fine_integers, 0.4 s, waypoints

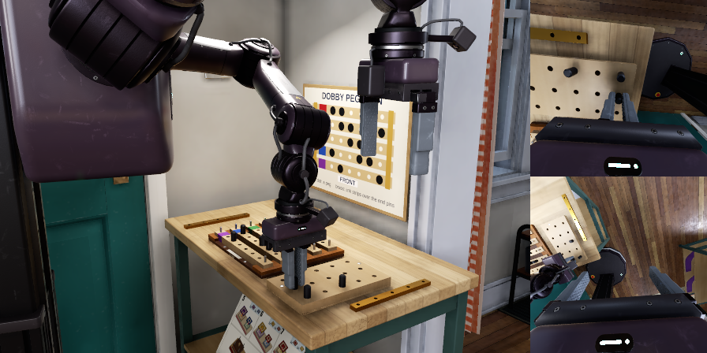R 399 -194 1131, 0 0 -100, 0 -100 0, 110. L 353 38 858, 1 0 -100, -97 -25 0, 12. Base. Camera 69 -727 1252, 28 93 -24, 96 -29 -1
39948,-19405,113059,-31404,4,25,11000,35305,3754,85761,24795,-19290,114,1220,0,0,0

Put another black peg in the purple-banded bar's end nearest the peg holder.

39939,-19410,113058,-31412,4,11,11000,35282,3764,87254,24796,-19288,112,653,0,2,4
